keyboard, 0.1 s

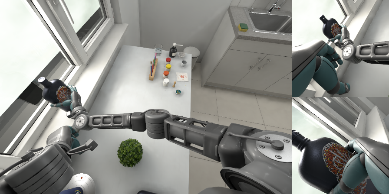R -459 536 336, -98 0 22, 22 -4 97, 96, tips 15 -12 122, 21 113 119, 4 112 122, -13 111 120. L -241 448 82, 0 100 1, 66 1 -75, 50, tips 15 -14 124, 21 -79 125, 3 -79 125, -13 -80 121. Base. Camera 815, 0 85 52, 100 0 0

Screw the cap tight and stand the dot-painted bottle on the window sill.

R> x1
